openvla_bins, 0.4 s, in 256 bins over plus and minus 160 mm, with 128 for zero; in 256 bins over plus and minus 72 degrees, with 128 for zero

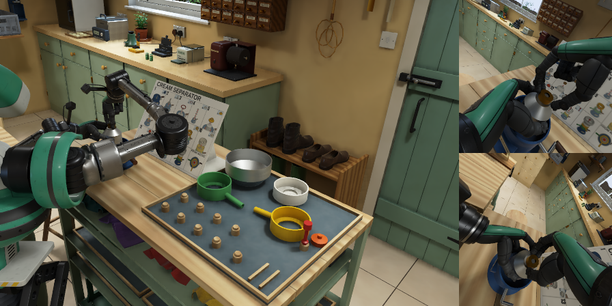R -447 -112 1433, -3 90 44, -48 -40 78, 29, tips 16 24 124, 24 67 125, 6 67 125, -11 43 56, -22 42 51. L -450 -67 1455, 87 38 32, 13 45 -88, 62, tips 16 -9 124, 24 -86 125, 6 -87 126, -11 -43 56, -22 -42 51. Base. Camera 738, 5 -89 -45

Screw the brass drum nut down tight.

126 129 128 132 50 89 77 128 128 128 128 128 128 128 128 128 129 126 134 128 126 133 128 128 128 128 128 128 126 128 128 128 128 128 128 128 128 128 128 128 128 128 128 128 128 128 128
